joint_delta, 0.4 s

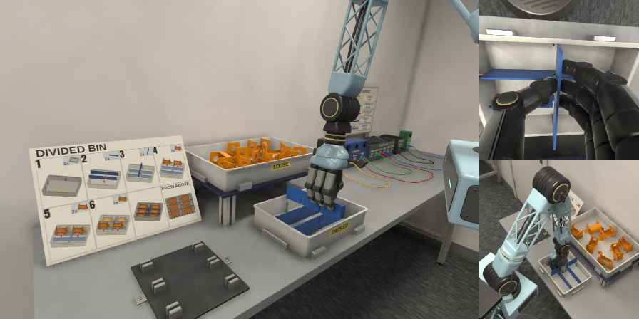R joints 17 32 7 143 12 8 -96, 434 -47 115, -2 10 -100, 30 95 9, 0, tips 0 -13 175, 30 8 178, 0 8 177, -30 8 178. Torso joints 602. Camera 232 717 454, 54 -79 -28, -82 -58 4

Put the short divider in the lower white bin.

R511513512514499453497500t500523488i500485493m500489495r500484492
